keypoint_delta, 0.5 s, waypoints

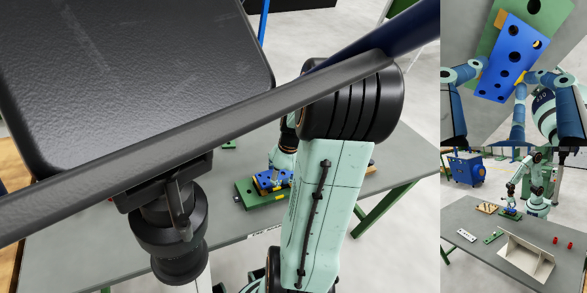R 217 667 493, 1 100 0, 33 -1 -94, 45, tips 0 -48 146, 12 19 141, -9 19 141. Base. Camera 759, 2 73 69, 100 -3 0

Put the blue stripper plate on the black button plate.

R495509506512502478501498506t500536489i496476491m505473489 B500500500
